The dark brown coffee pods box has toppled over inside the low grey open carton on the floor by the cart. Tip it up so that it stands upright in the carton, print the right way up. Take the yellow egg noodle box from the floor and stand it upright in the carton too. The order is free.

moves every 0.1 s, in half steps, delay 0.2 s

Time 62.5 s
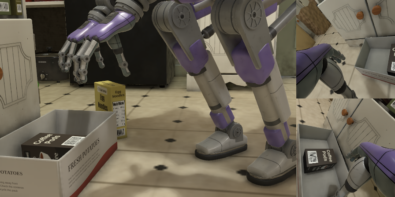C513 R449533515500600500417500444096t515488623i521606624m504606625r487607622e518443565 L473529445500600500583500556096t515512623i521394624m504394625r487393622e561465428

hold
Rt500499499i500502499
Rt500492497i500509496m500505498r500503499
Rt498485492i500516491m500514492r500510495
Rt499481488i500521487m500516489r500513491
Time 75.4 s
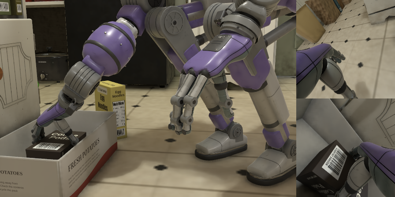C513 R434583479506596527403500523096t515483621i521609622m504604625r488604622e495485500 L520539391500600500583500556096t515512623i521394624m504394625r487393622e611466411

R503500512482500504500t501490494i500511493m500511494r500511495
R504498514476500506500i500508495m500508495r500509495
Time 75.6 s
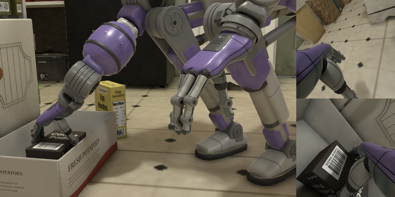C513 R434583479506597524403500523096t515482621i521610621m504605625r488605622e495485500 L520539391500600500583500556096t515512623i521394624m504394625r487393622e611466411

R504496520470500507500t499497498i500503499e524502568
R505496522465500509500t500503501i500499502e522498575
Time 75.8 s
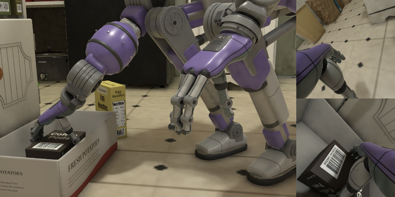C513 R435583480504598518403500523096t516476617i521618616m504613621r488613618e497485504 L520539391500600500583500556096t515512623i521394624m504394625r487393622e611466411

R506494524462500508500t501502501i500497503
R506496519462500508500t500503500i500496502
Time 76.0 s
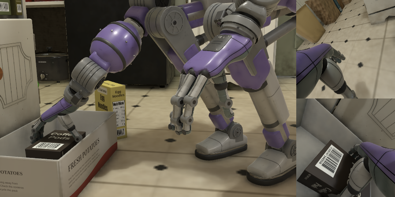C513 R435582481502600507403500523096t515475617i521619616m504615620r488615617e500486510 L520539391500600500583500556096t515512623i521394624m504394625r487393622e611466411

R504498520465500509500
R505500522465500509500t500501500i500498501
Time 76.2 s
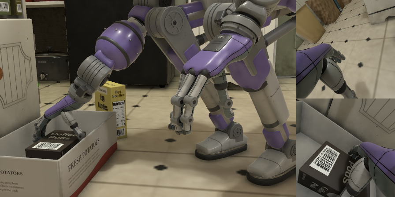C513 R436582483499600494403500523096t516477617i521617618m504615620r488616616e502485518 L520539391500600500583500556096t515512623i521394624m504394625r487393622e611466411

R503502523463500510500t501500500
R501502522463500510500
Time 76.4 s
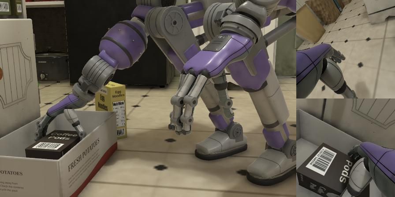C513 R436582484495598481403500523096t516479617i521615618m504615620r488616616e505485522 L520539391500600500583500556096t515512623i521394624m504394625r487393622e611466411

R503504521464500507500t499500500
R507508521466500506500t499500500
